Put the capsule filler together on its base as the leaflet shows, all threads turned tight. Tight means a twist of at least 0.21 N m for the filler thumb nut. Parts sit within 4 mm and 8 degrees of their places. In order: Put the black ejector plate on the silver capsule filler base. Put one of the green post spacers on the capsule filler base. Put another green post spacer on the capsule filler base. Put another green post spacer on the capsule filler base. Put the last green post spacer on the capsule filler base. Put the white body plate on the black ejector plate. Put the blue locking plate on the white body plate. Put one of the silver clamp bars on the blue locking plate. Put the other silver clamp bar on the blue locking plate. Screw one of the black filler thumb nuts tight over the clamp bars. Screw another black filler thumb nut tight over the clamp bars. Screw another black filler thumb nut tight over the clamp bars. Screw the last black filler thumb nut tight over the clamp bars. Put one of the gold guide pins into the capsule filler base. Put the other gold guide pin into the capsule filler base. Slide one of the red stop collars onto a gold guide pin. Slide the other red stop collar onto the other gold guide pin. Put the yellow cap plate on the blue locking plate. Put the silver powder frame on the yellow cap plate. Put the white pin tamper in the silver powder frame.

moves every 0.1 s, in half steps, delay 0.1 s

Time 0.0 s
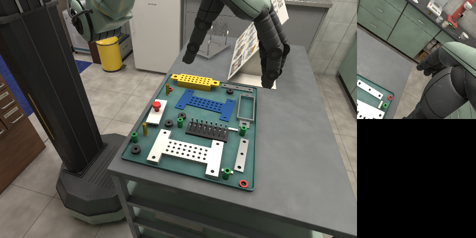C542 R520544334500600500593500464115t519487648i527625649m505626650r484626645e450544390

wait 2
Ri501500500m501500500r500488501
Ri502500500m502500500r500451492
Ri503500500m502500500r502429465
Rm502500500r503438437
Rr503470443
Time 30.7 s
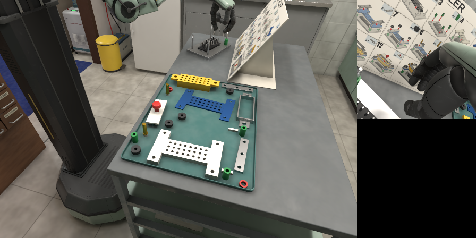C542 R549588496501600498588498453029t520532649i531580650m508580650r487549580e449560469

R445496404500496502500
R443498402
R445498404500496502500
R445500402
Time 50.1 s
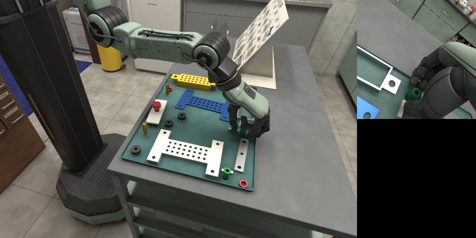C542 R550614364499600500593501464029t520532649i530580650m508581650r487548580e448559417

Rt500505500m500495500
Rt500505500i500496500m500495500
Rt500504500i500496500m500495500
Rt500504500i500496500m500495500
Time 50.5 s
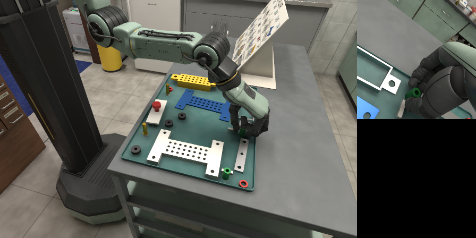C542 R550614364499600500593501464018t520538649i530575650m508574650r487548580e448559418

Rt500504500i500496500m500495500
Rt499505500i500496500m500495500
Rt499500499i500496500m500500499
Rt499499499i500495500
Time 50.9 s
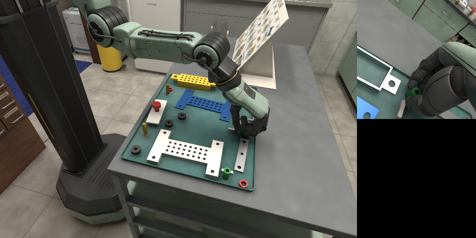C542 R550614364499600500593501464011t520541649i531571650m508570651r487548580e448559418

Rt500505498i500499499m500497498
Rt501510498i500499499m500494499r500500497
Ri500501499m500495499r500500496
Ri499499500
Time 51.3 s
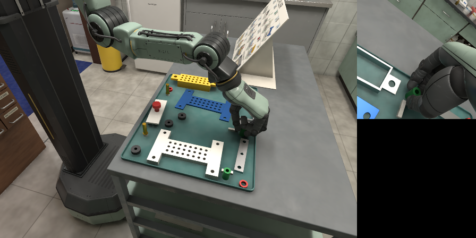C542 R550614364499600500593501464008t520542648i531570650m508570650r487548578e448559418

R500494502i499497499m500495498r500500496
R499482504
R499470514t501507498r500500497
R497462530r500501497
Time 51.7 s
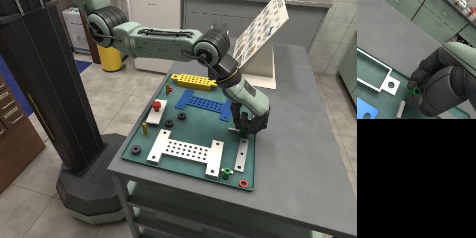C542 R550611365500600500593500464008t520543649i531570650m508570650r487548574e448559418

R496460552t501508498r500501497
R492462574t501509498i499496499m500494498r500501497
R492468591t501510497m499494497r500501497
R493470599
